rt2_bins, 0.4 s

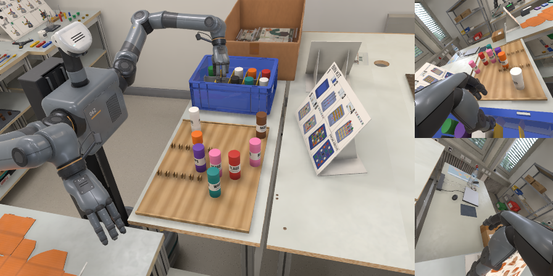R 481 -479 1228, -1 0 -100, 87 -49 -1, 96, tips 17 -13 122, 29 106 123, 6 107 125, -18 107 121. L 431 441 1109, -12 -8 -99, -61 79 1, 51, tips 17 -13 124, 27 -80 125, 6 -81 125, -13 -40 66. Camera 957 -864 1895, -33 70 -63, 93 36 -8

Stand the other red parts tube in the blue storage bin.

0 128 128 128 128 128 128 0 128 128 128 128 128 128 128 128 128 128 128 128 170 46 119 116 133 132 120 128 128 128 128 128 128 128 128 128 128 128 128
